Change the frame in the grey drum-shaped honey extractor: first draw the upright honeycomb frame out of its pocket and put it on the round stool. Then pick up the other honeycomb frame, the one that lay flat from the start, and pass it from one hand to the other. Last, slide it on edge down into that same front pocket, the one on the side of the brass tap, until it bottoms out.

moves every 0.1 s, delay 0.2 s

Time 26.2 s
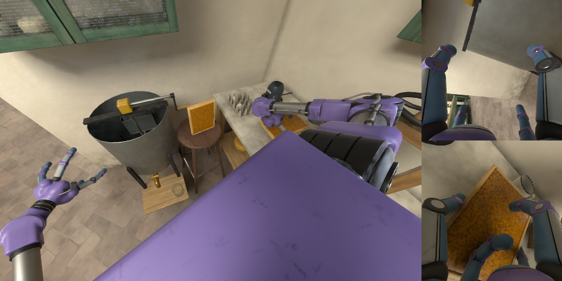C553 R614670412572566520526501404176t500411681i564500679m497607679r526502614 L341659326487529595594534502195t500610679i610500679m500390679r390500679

R498498498499501500500 Lt500488500i488500500m500512500r512500500
R495496497499503501500
R491493495500506502500 Lt500490500i489500500m500511500r511500500
R488491493500509504500 Lt500494500i489500500m500511500r511500500
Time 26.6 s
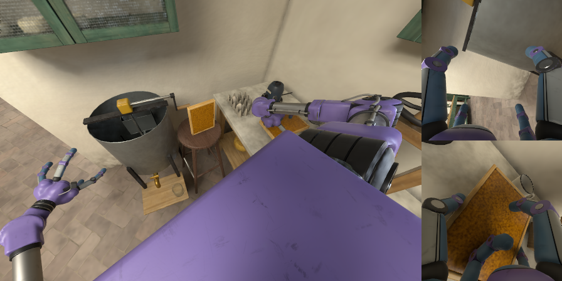C553 R614670411572567519525500403176t500411681i564500679m497607679r526502614 L341659326487529595594534502186t500603679i603500679m500397679r397500679

R483489490499511505500 Lt500495500i489500500m500511500r511500500
R479487488499514506500 Lt500495500i489500500m500511500r511500500
R474486485499516508500 Lt500494500i489500500m500511500r511500500
R472486484498517509500 Lt500492500i489500500m500511500r511500500
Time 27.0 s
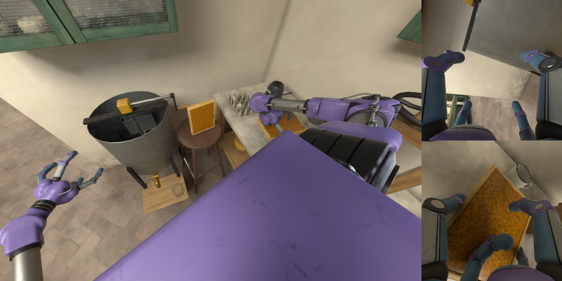C553 R608667407569572509512501401176t500411681i564500679m497607679r526502614 L341659326487529595594534502162t500593679i589500679m500411679r411500679

R470486483498517509500 Lt500492500i489500500m500511500r511500500
R469487483497518510500 Lt500491500i489500500m500511500r511500500
R467487482497518510500 Lt500491500i488500500m500512500r512500500
R467488481496517510500 Lt500491500i488500500m500512500r512500500
